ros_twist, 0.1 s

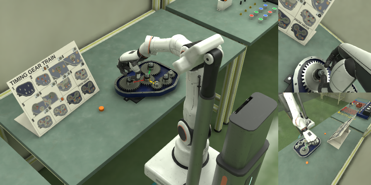R 582 -137 65, 0 0 -100, 100 4 0, 14, tips 22 40 155, 25 89 157, 9 61 105, -14 57 93, -30 55 84. Base. Camera -487 934 1322, 51 -54 -67, -73 -68 0

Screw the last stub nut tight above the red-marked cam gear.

twist: {linear: {x: -0.048, y: 0.054, z: 0.003}, angular: {x: 0.00, y: 0.00, z: 0.00}}
gripper: {position: 0.009}
thumb: {thumb_x: 0.000, thumb_y: 0.000, thumb_z: 0.000}
index: {index_x: 0.000, index_y: 0.000, index_z: 0.000}
middle: {middle_x: 0.000, middle_y: 0.000, middle_z: 0.000}
ring: {ring_x: 0.000, ring_y: 0.000, ring_z: 0.000}
little: {little_x: 0.000, little_y: 0.000, little_z: 0.000}
cmd_vel: {linear: {x: 0.000, y: 0.000}, angular: {z: 0.00}}
